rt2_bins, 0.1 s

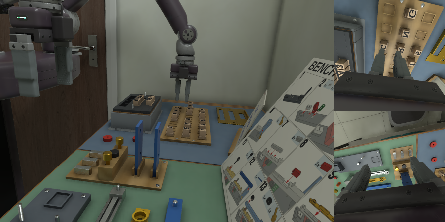R 281 -225 199, 0 0 -100, -1 100 0, 94. L 493 243 76, -1 -1 -100, 100 1 -1, 24. Base. Camera 551 -617 292, -12 95 -30, 99 15 5

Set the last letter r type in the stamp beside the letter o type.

0 128 128 128 128 128 128 0 135 130 125 129 128 128 190 128 128 128
